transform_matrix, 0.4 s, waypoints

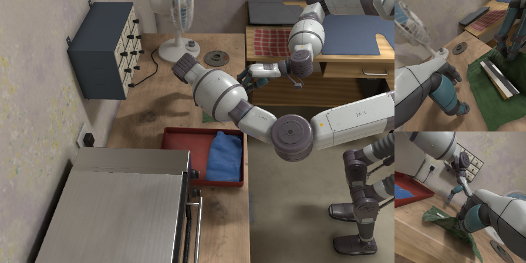R 652 -127 894, 58 3 -81, 81 5 58, 0, tips 20 51 154, 32 63 155, 6 62 154. L 835 -104 883, -1 1 -100, -2 100 1, 70, tips 21 -13 153, 30 -104 155, 6 -104 155. Base. Camera 700 984 1855, 9 -67 -74, -100 -9 -4
right matrix: -0.056 0.812 0.581 0.652 0.998 0.046 0.031 -0.127 -0.002 0.582 -0.813 0.894; gripper: 0.000; thumb: 0.020 0.051 0.154; index: 0.032 0.063 0.155; middle: 0.006 0.062 0.154
left matrix: -1.000 -0.022 -0.009 0.835 -0.022 1.000 0.005 -0.104 0.009 0.005 -1.000 0.883; gripper: 0.070; thumb: 0.021 -0.013 0.153; index: 0.030 -0.104 0.155; middle: 0.006 -0.104 0.155
base: 0.000 0.000 0.000

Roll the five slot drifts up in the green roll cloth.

right matrix: -0.055 0.762 0.646 0.641 0.998 0.044 0.034 -0.127 -0.003 0.647 -0.763 0.884; thumb: 0.024 0.076 0.145; index: 0.029 0.047 0.148; middle: 0.007 0.056 0.150
left matrix: -0.999 -0.032 -0.007 0.812 -0.032 0.999 0.005 -0.112 0.007 0.005 -1.000 0.877; gripper: 0.095; thumb: 0.021 -0.001 0.153; index: 0.030 -0.116 0.155; middle: 0.006 -0.116 0.155
